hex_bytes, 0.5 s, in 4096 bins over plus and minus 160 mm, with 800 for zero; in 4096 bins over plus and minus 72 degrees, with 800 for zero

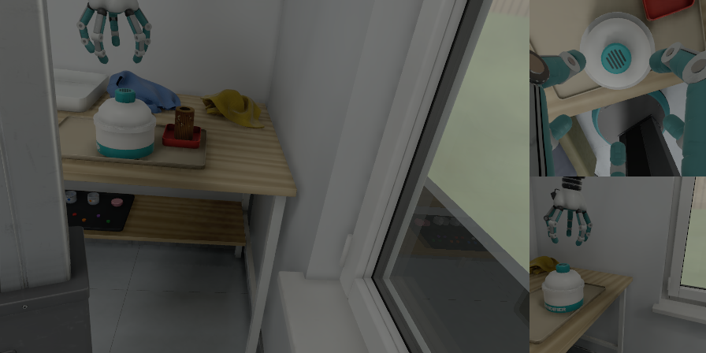R -313 184 927, 2 99 17, 40 15 -91, 100, tips 0 -58 147, 55 -18 147, 34 47 147, -34 47 147, -55 -18 147. Base. Camera 454, 7 44 89, 99 -15 0

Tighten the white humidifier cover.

done
